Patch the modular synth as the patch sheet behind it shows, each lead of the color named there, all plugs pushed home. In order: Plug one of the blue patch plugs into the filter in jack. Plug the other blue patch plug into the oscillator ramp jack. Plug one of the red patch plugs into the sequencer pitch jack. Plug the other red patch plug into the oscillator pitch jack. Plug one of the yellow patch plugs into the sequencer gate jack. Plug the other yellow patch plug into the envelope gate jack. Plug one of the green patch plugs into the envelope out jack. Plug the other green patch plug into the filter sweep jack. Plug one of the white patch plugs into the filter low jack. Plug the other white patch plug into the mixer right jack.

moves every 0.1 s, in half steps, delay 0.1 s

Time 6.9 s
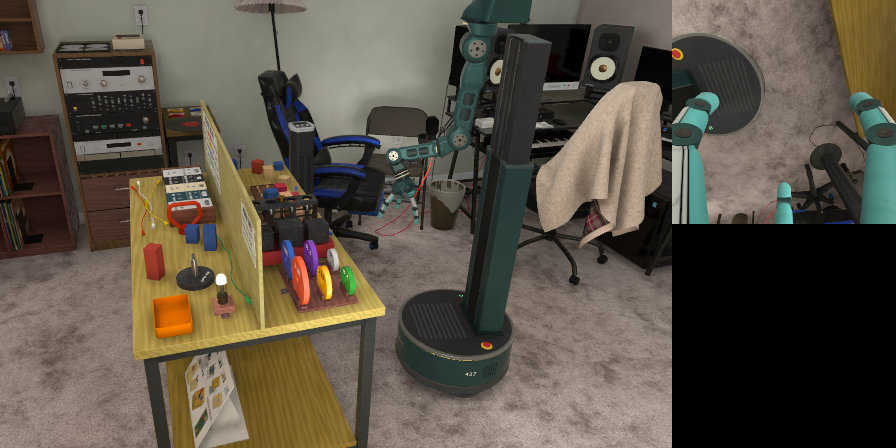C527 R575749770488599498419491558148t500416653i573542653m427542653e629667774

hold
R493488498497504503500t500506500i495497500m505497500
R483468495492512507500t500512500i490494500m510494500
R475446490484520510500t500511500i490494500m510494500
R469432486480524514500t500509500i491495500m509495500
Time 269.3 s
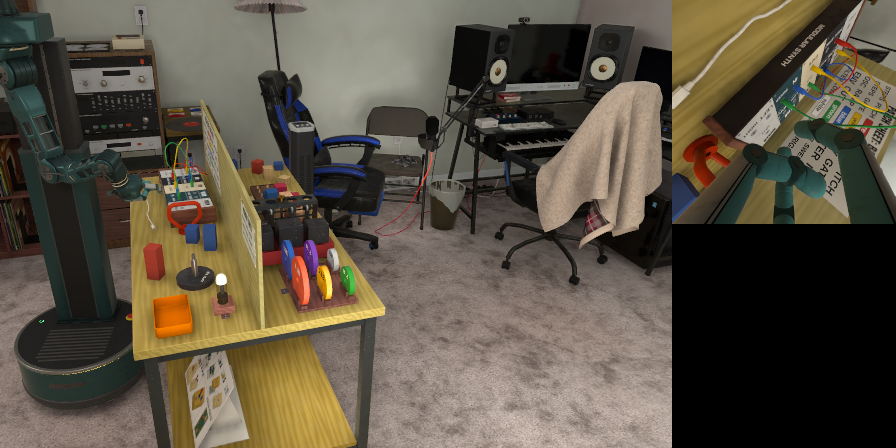C527 R340711727548548573530412538032t500530607i519511652m481511652e260686718

R496516499470488500500
R496520499467486502500
R496522499465484502500
R494522500465484502500
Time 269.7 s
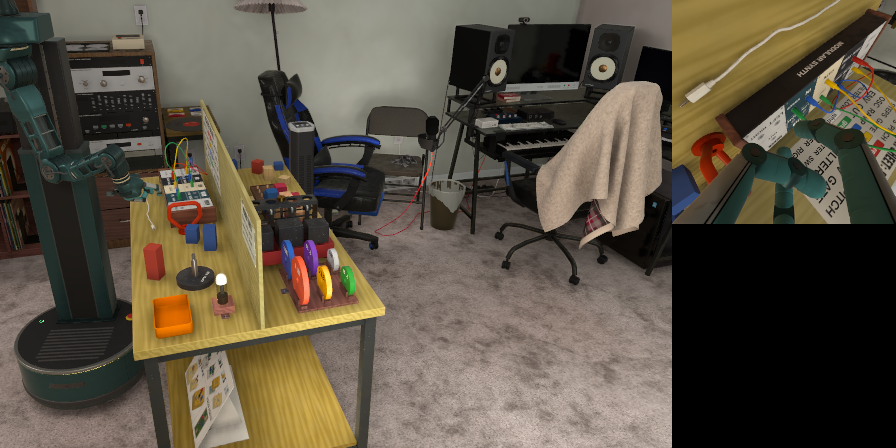C527 R339715726543561566526421556032t500530607i519511652m481511652e261686720

R494522500462484501500
R494522500462484501500
R494520500463484503500
R494520500465484502500
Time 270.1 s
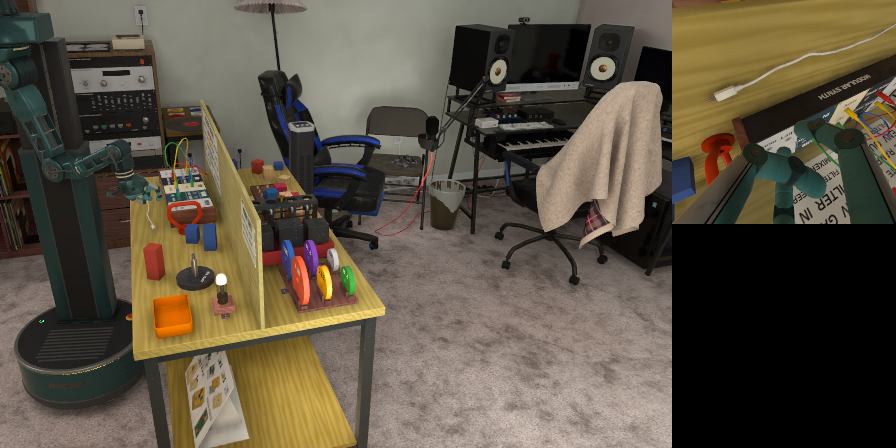C527 R338720726535578553519439577032t500530607i519511652m481511652e260686723

R496520499465484502500
R496518499463484503500
R496516501462484501500
R496514501464484500500
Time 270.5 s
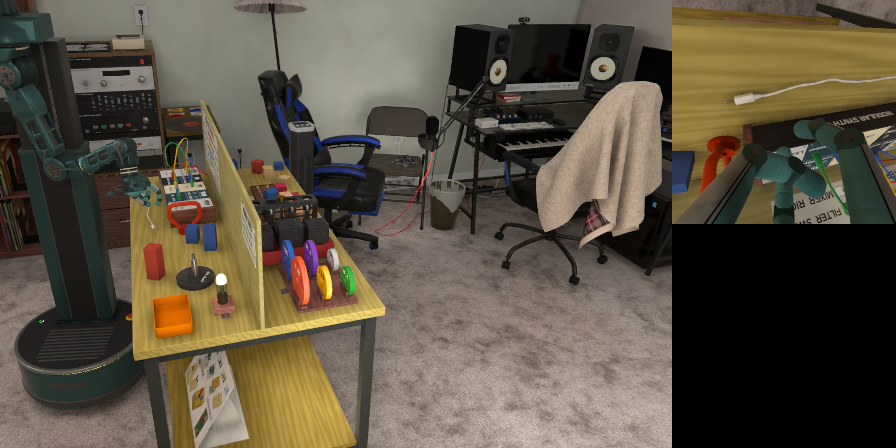C527 R337724725528590534510462592032t500529607i519511652m481511652e260687726

R496514501464484500500
R496510501464484500500
R496508501462484501500
R499506503463484499500
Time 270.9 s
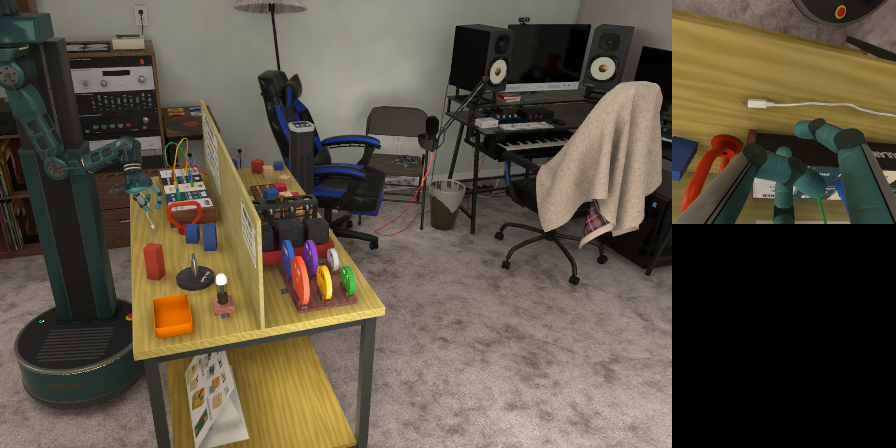C527 R336727725525596513499487599032t500530607i519511652m481511652e258687730

R499506503464484500500
R499504503464484500500
R499504503462484501500
R499504504463484503500
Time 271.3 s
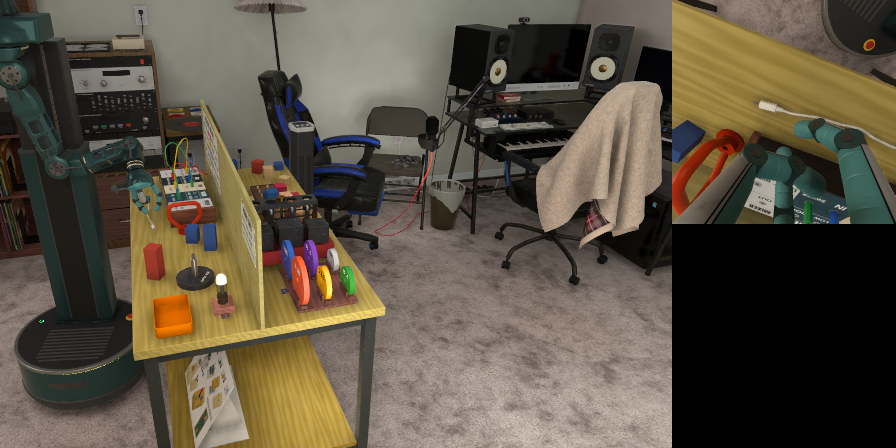C527 R335728725525596490488513598032t500529607i519511652m481511652e256688733

R499504504463484503500
R499502504465484502500
R497504503465486502500
R499504503463486503500
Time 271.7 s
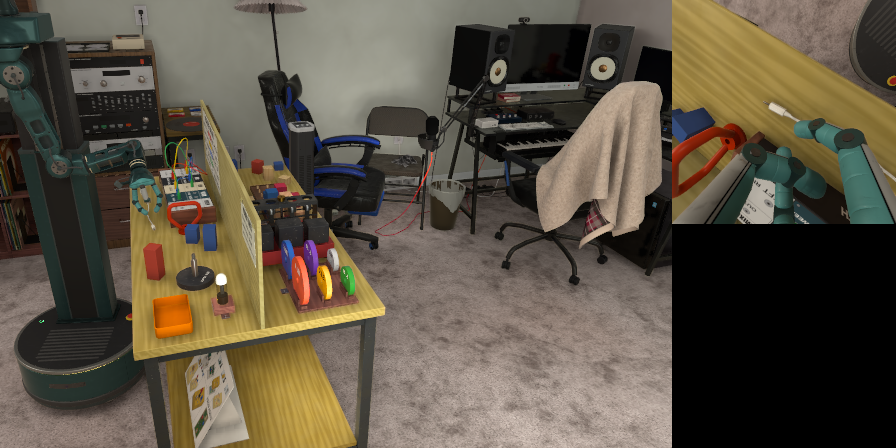C527 R335728725525591468476538589032t500530607i519511652m481511652e255688735

R501504502465488502500
R500504500469490503500
R500504500475492503500
R500504500481494501500
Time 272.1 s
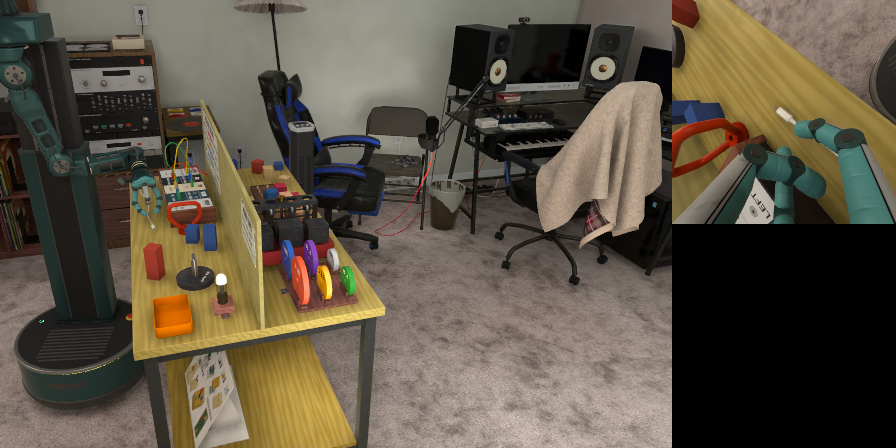C527 R335729725527581449468558575032t500530607i519511652m481511652e255687737

R500502500489496500500
hold
R500500500
hold
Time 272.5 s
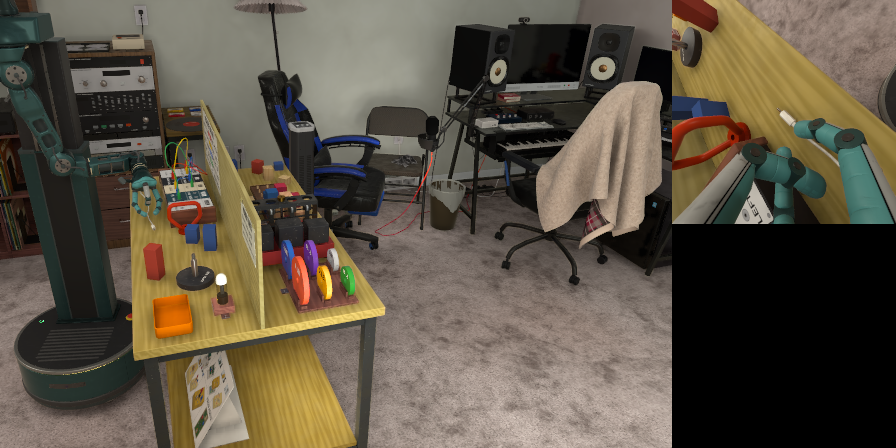C527 R335729724529576442466565568032t500530607i519511652m481511652e255687738

R501502497
R507512485500502500500
R513524472
R516532469
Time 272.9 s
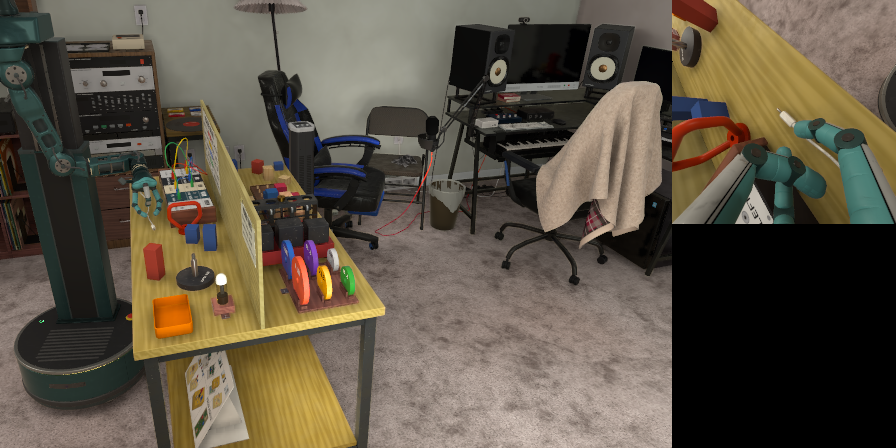C527 R336730723528576442466564569032t500530607i519511652m481511652e256687738

R512534474
R507532485
R504528492
R501518497
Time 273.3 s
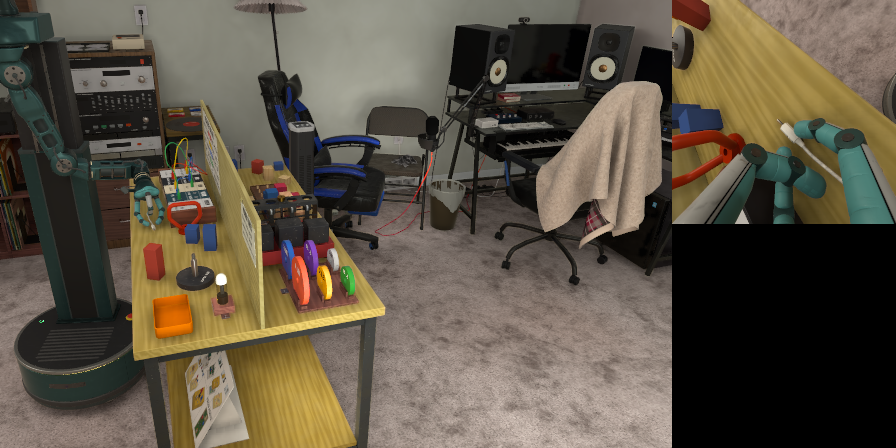C527 R338737718528576442466564569032t500529607i519511652m481511652e258687738

hold
R499504498503500501500i501501501
Ri502501502m498501502
Rm497502503
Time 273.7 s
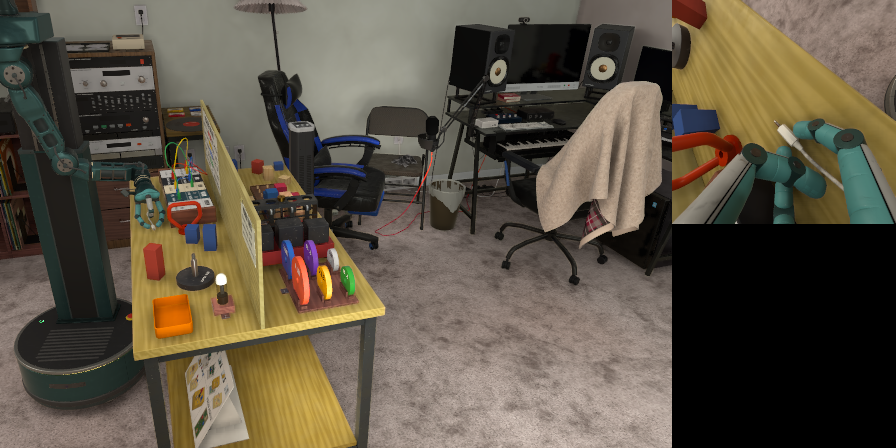C527 R339739718528576442467564569031t500530607i518510652m482510652e259686738

Ri493496501m507496501
R499506498
R499506498m507496501
Ri493496500m507496500
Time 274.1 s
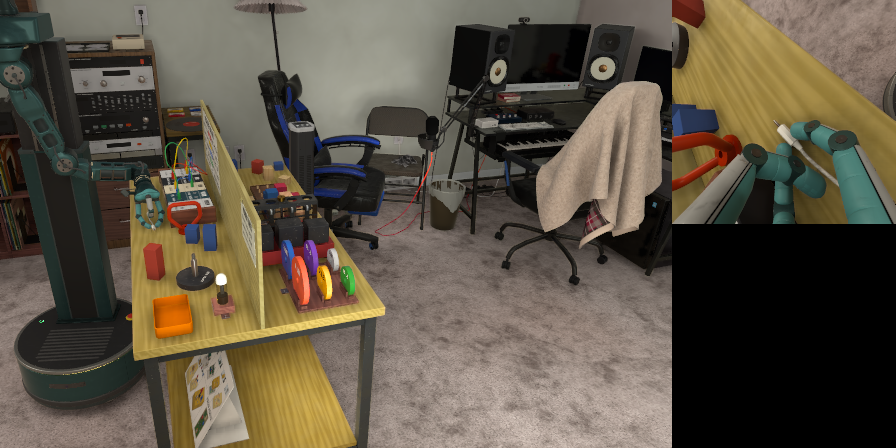C527 R339739718528577443467564569023t500529607i513508653m487508653e259687738

Ri493496499m508495498
Ri492496499
Ri493496498
Rt500500499
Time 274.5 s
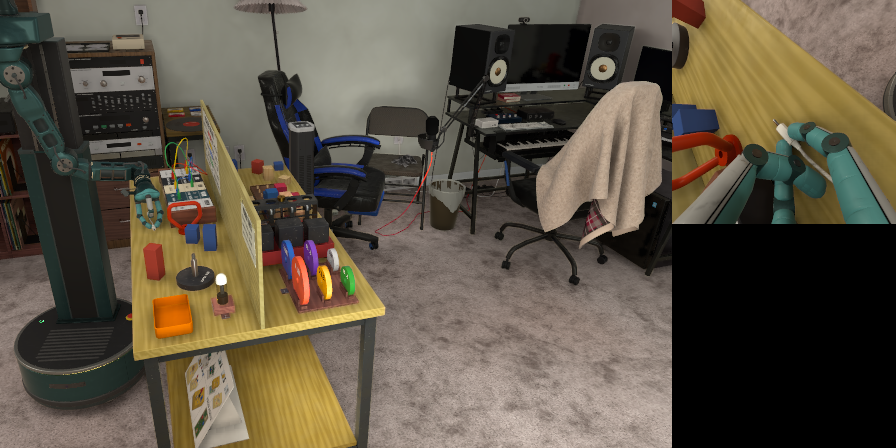C527 R339739718528577442467564569021t500529607i512507655m489507655e259687738

Rt500500498i494497497
hold
hold
Rt500500501i486492492m514492492
Rt500500502
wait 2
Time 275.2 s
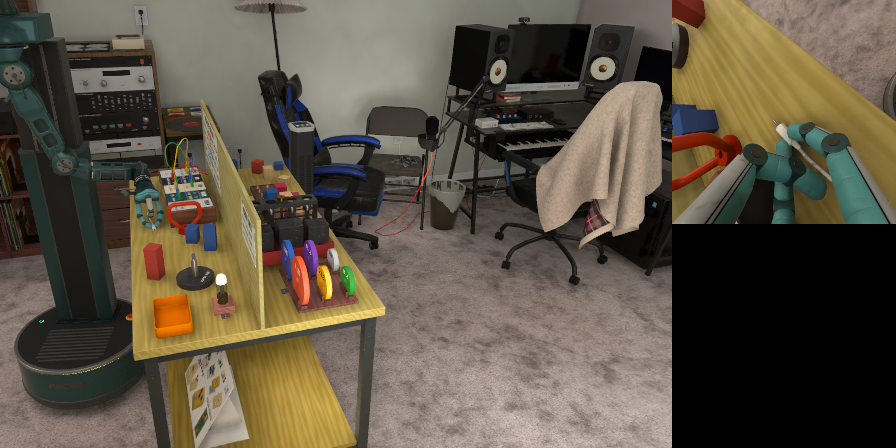C527 R339739718528577442467564569020t500530606i511506654m489506654e259687738

Rt500499498
Rt500499497
hold
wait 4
R499486498
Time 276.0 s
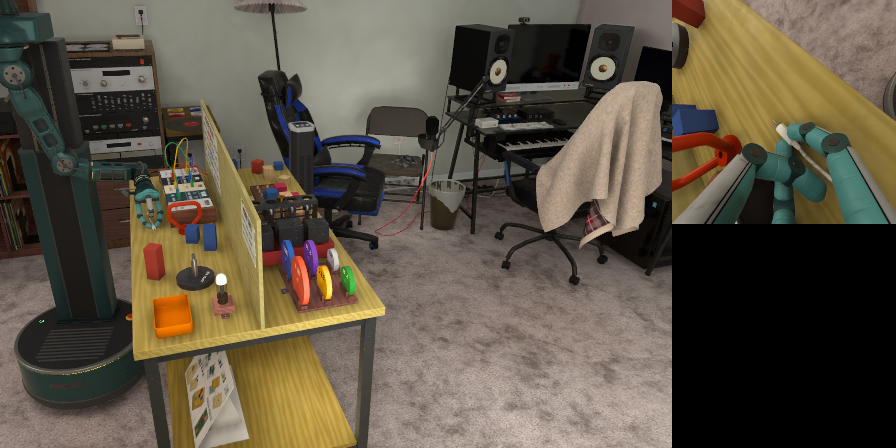C527 R339739718528577442467564569020t500529604i511506654m489506654e259687738

R499468498503502501500
R503460501513510500500
R503468503523518498500
R506470504529522498500
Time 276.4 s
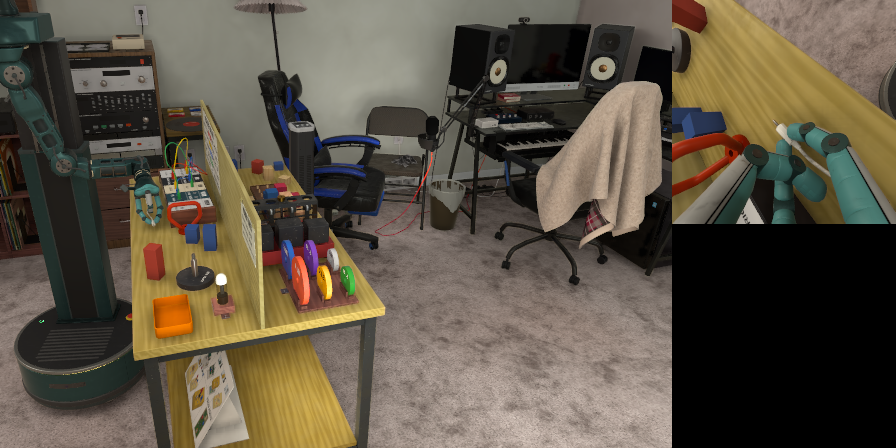C527 R339733718526580446470560574020t500529604i511506654m489506654e258687737

R509470507532520499500
R514470510533518498500
R517470513535516498500
R520468514535514498500
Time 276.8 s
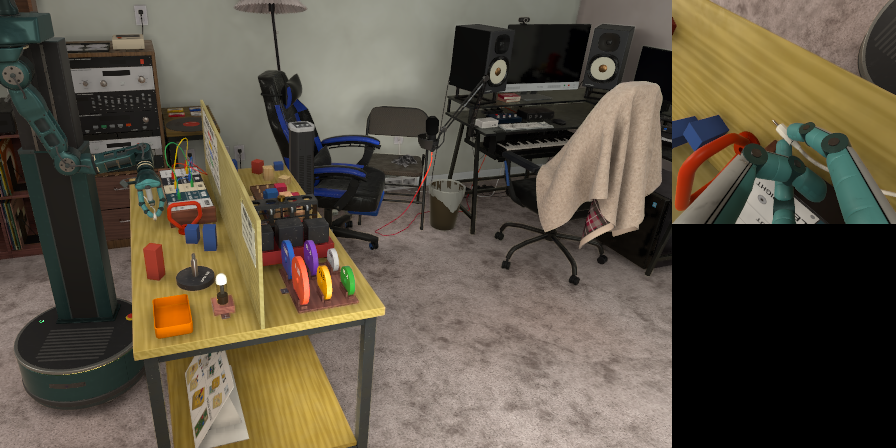C527 R341728720520590462482541589020t500529604i511506654m489506654e262686737

R521468518535514498500
R524470519537512497500
R527470520537508497500
R532472523537506497500
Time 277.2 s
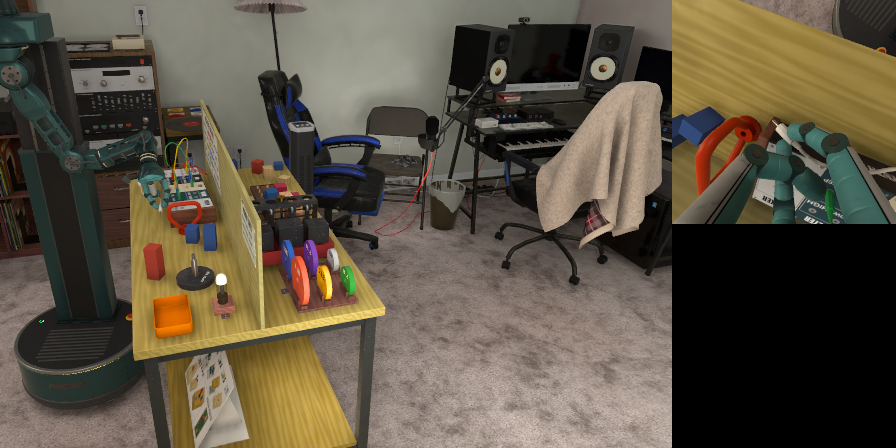C527 R345721724520597485491517598019t500528604i511506654m489506654e269683736

R537472525537504497500
R537476525540502498500
R539476526540500498500
R541478530538500499500
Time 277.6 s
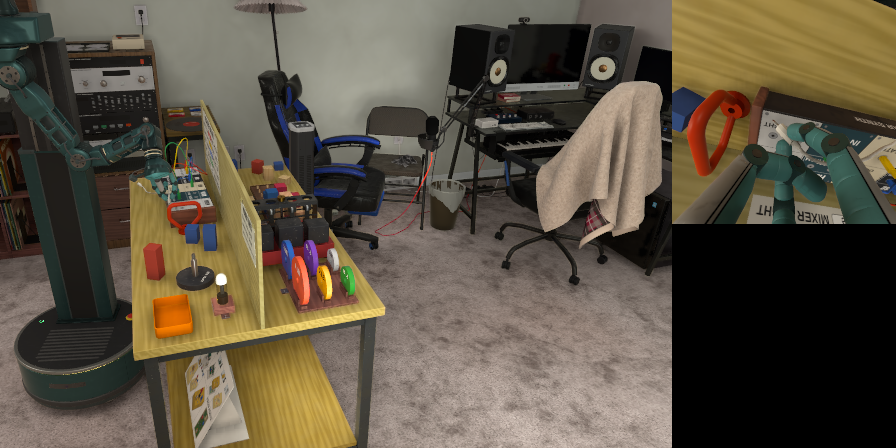C527 R353716730521597512493490599020t500529604i511506654m489506654e276680734

R544480533538498499500
R545486537539496501500
R545488537539494501500
R542494540537492503500
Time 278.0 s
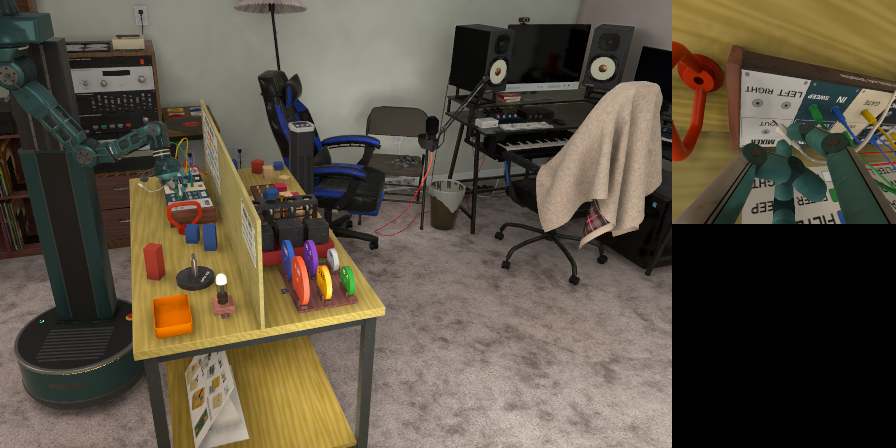C527 R362712738520590538491463593020t500529604i511506654m489506654e285675731

R539496541534490505500
R529498538527492505500
R521500533521494505500
R509502520511496502500
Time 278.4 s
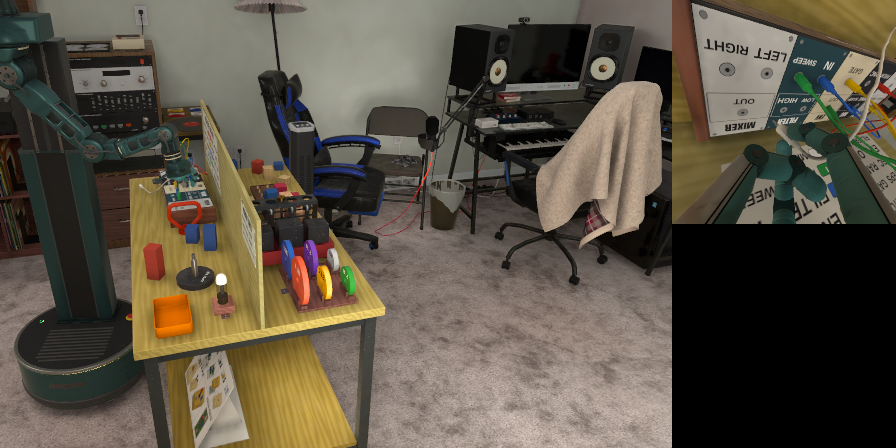C527 R369711747515580558488444582020t500529604i511506654m489506654e293669728

R503500508504498501500
hold
hold
hold
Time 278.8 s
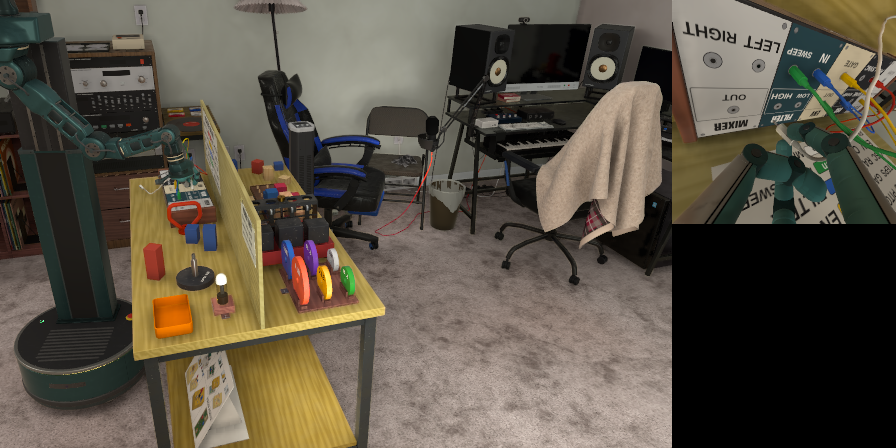C527 R370711749513578561487440579020t500529604i511506654m489506654e295668728

hold
R504506522510498505500
R507512542519494510500
R505516554522494513500
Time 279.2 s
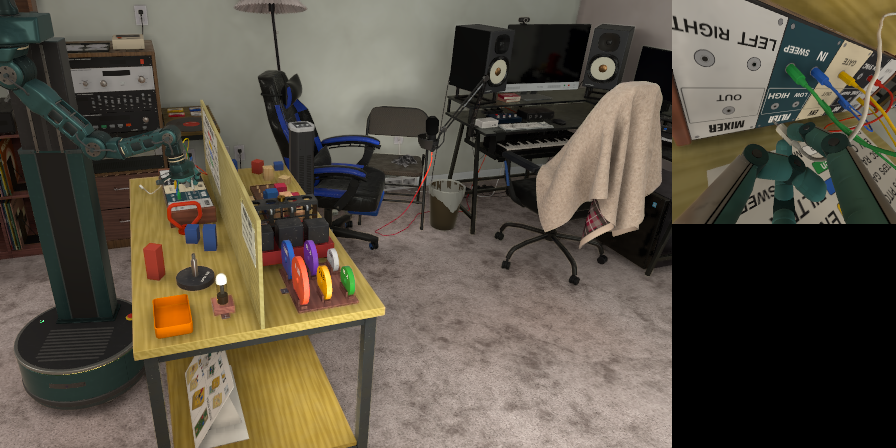C527 R370712752511576564488437576019t500528604i511506654m489506654e295667728

R497520550519496517500
R489528545520500518500
R488528536517504517500
R490520521510504511500
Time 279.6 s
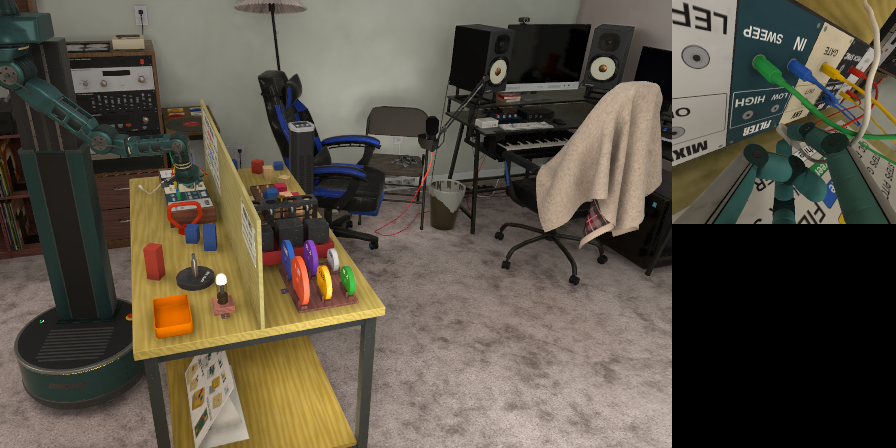C527 R369717762501566575495425566020t500529604i511506654m489506654e301662729

hold
hold
R499500498
hold
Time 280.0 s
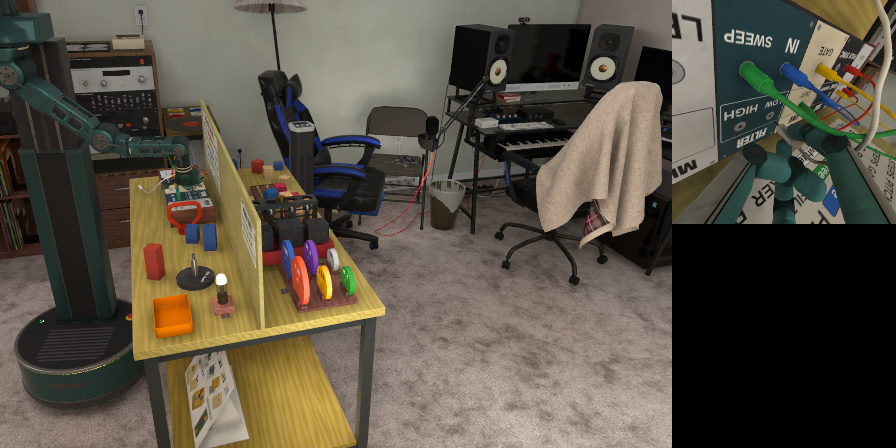C527 R368718764500564577498423564020t500529604i511506654m489506654e302660729

hold
R498506501497500499500
R498512501495500498500
R499514503
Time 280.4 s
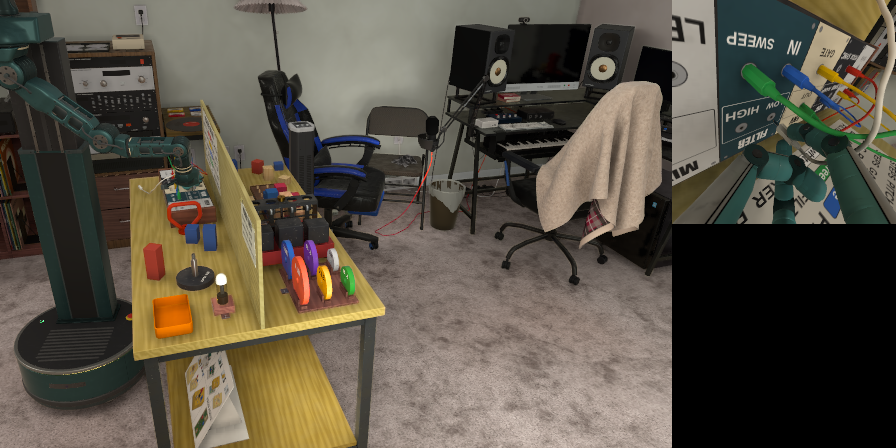C527 R368719764500565576497424565020t500529604i511506654m489506654e302661730

R501512502
R500510500
R500510500
R500510500
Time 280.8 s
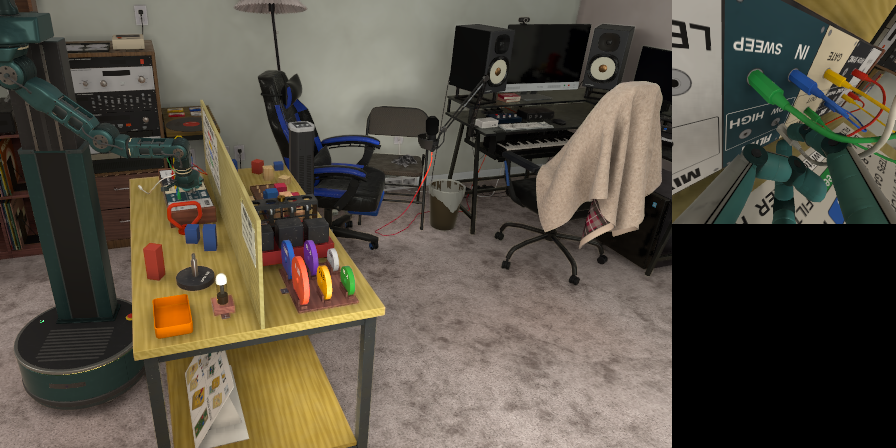C527 R368721764501566575497425566020t500529604i511506654m489506654e302661730

R500506500
hold
hold
Rt500500499i504502500m496502500
Ri507504500m493504500
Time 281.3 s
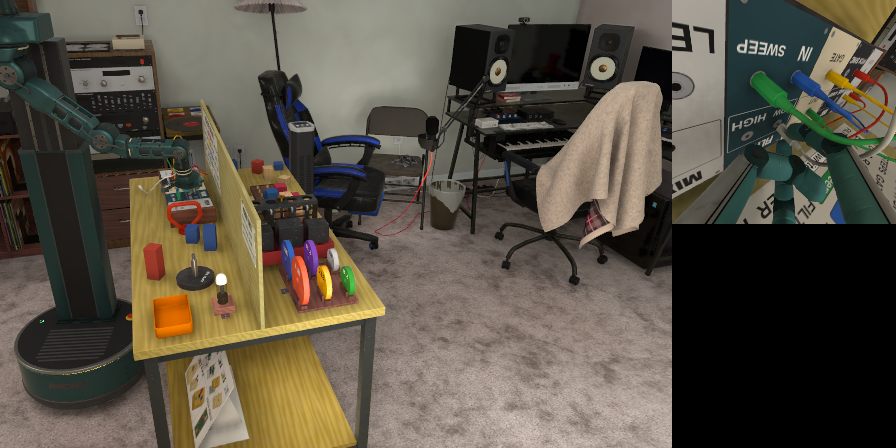C527 R368722764500566575497425566020t500528604i511507654m489506654e302660730

Ri507504500
Ri506503500m495503500
Ri501500500m499500500
Rt500500501i498499499m501499499
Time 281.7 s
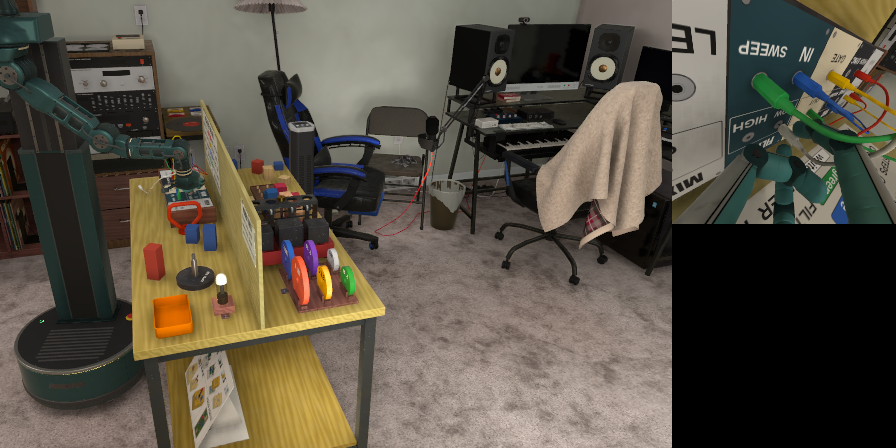C527 R368722764500566575497425566030t500528603i518510654m483510654e302661730

Rt500501502i498499499
Rt500501502
Rt500501502i500500499m500500499
Rt500500502
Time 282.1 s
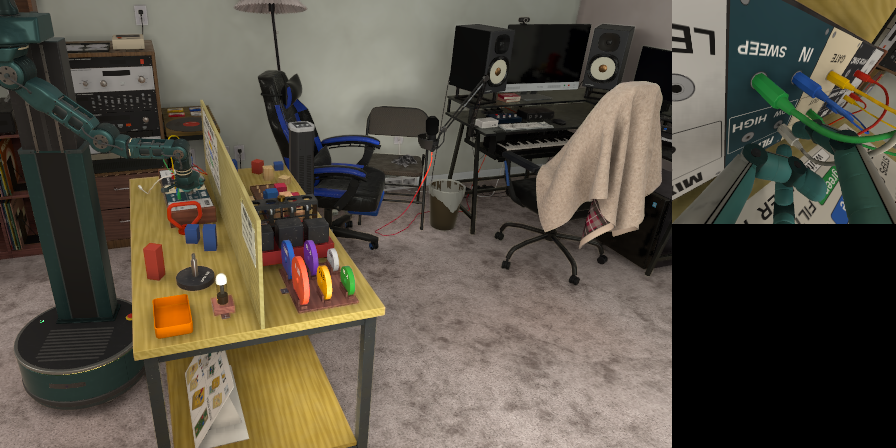C527 R368722764500566575497425566028t500529605i517510653m484510653e302661730

hold
hold
R499494503
R498488507
R498486507
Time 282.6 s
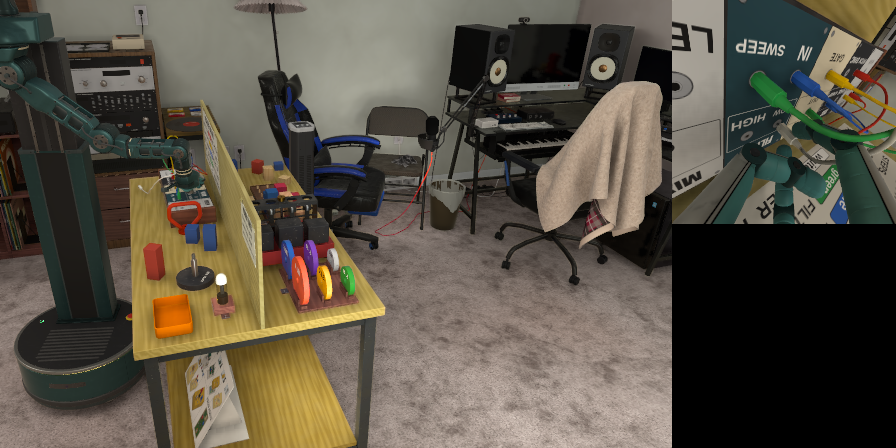C527 R368722764501566575497425566029t500529607i517510653m483510653e302661730

R499488504
R501492502
R501496502
hold
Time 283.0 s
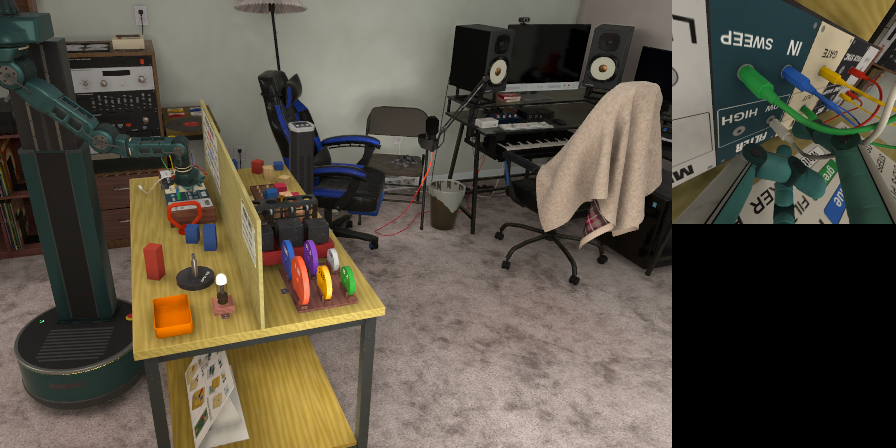C527 R368720765500566575497425566029t500529607i517510653m483510653e301661731

hold
Ri493496501m507496501
Ri486492493m514492493
Ri486492493m514492493
Ri486492492m514492492
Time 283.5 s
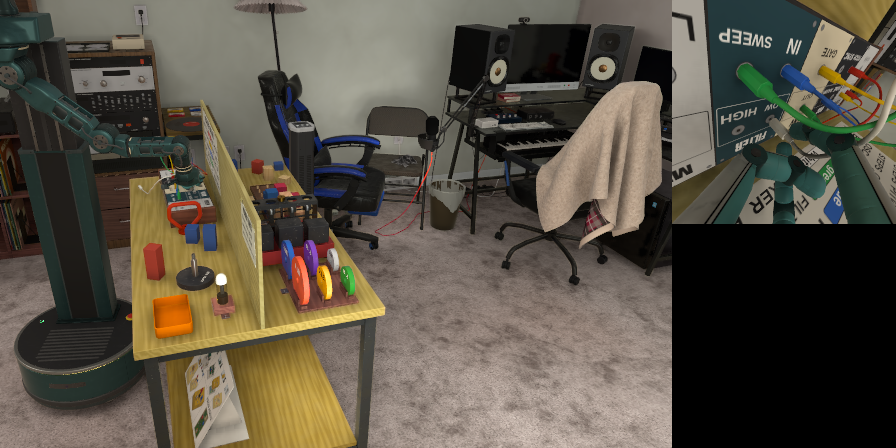C527 R368720765500566575497425566020t500529607i511506652m489506652e301661731

Ri487492491m513492491
hold
R499500498t500500497
hold
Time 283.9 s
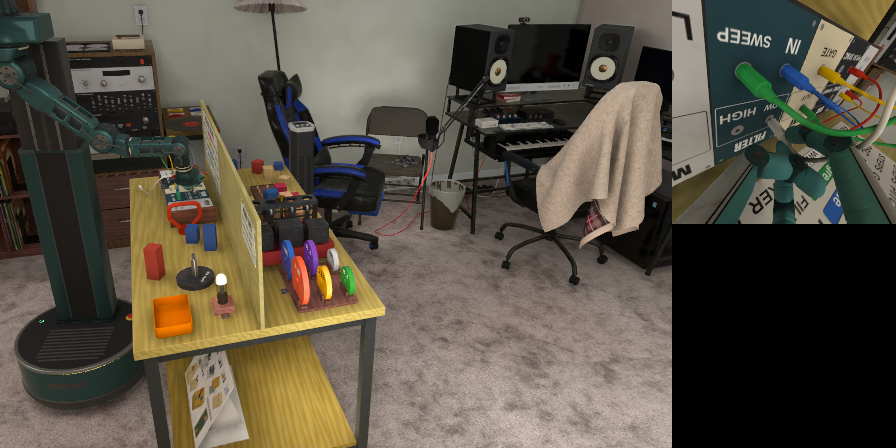C527 R368720765500566575497425566016t500529607i509505650m492505650e301661731

hold
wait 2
R499504498
R499510498
R499516498
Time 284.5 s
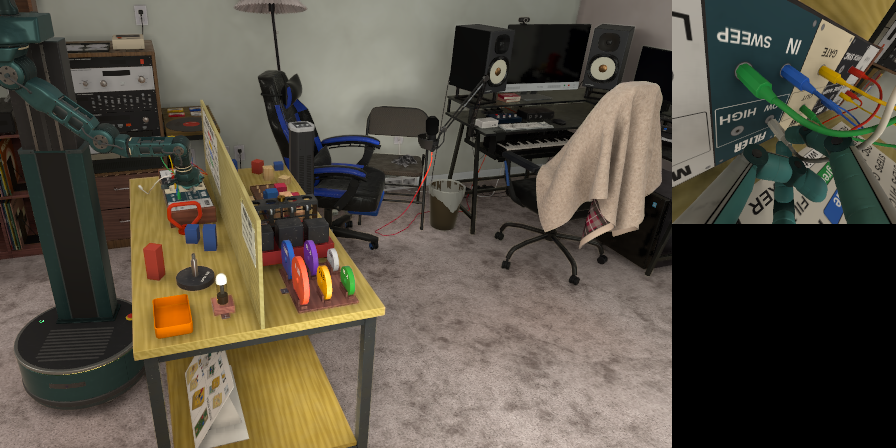C527 R368720765501566575497425566016t500529604i509505650m492505650e301661731

R499520498
R499524496
R499530496t500499499
R497534497
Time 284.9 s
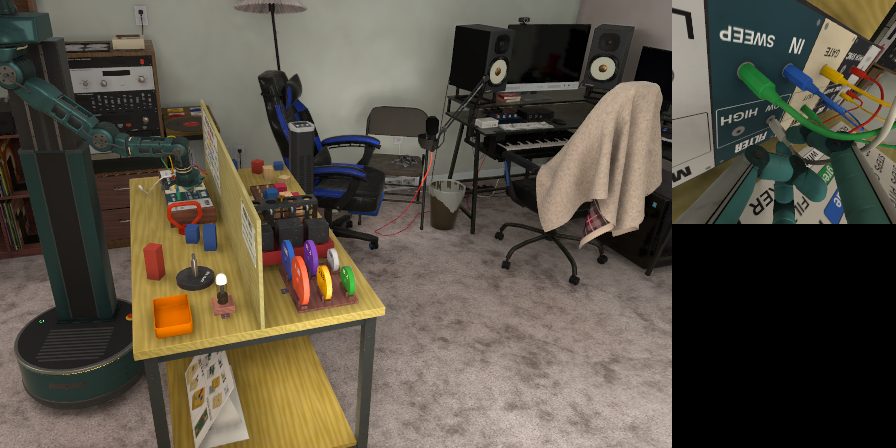C527 R368720765501565576496424565016t500529604i510506649m492505649e302660731

R497536497
R498532494
hold
Rt500501501
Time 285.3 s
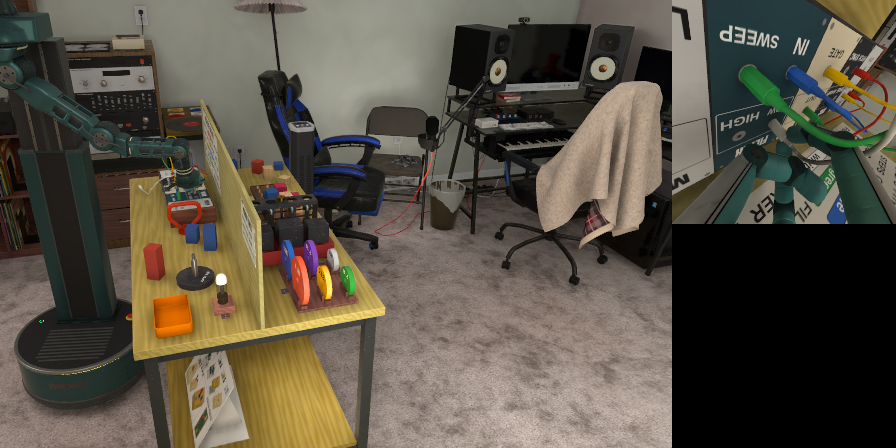C527 R368722766501565576496424565016t500528603i510506650m492504649e303659731

hold
R497526492
R497516492
R497506492
R497498492
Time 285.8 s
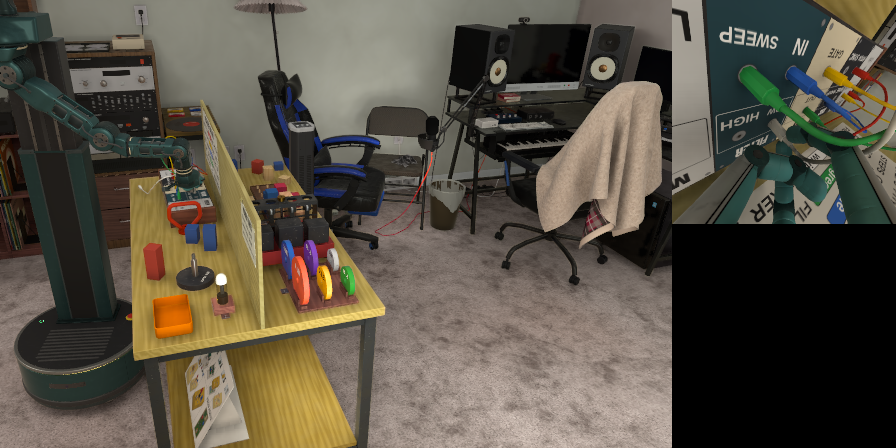C527 R368722766501565576496424565017t500529604i510506650m492505649e303660731

R497494492
Rt500499499
hold
hold
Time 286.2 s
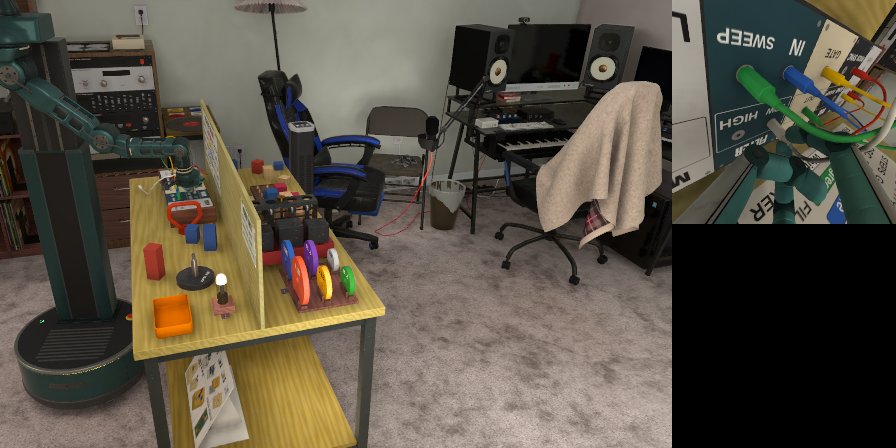C527 R368721766500566575497425566016t500529603i509505650m492505650e301661731

Rt500500501i506504499m494504499
hold
Rt500501502i506504499m494504499
R499498498t500501502i508504500m493504499
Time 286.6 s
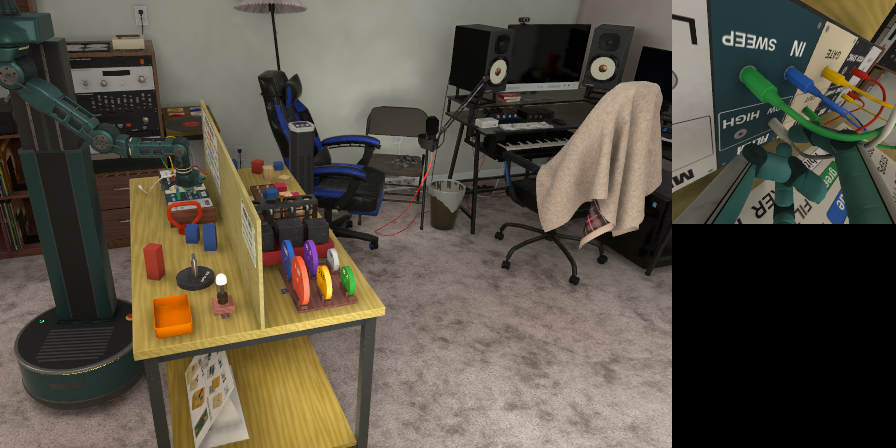C527 R368721765501566575497425566023t500529604i514508649m487507649e302661731

Ri506503502m493504502
Rt500500498i503502503m496502503
Rt500499497m499500503
Rt500499498m501500502
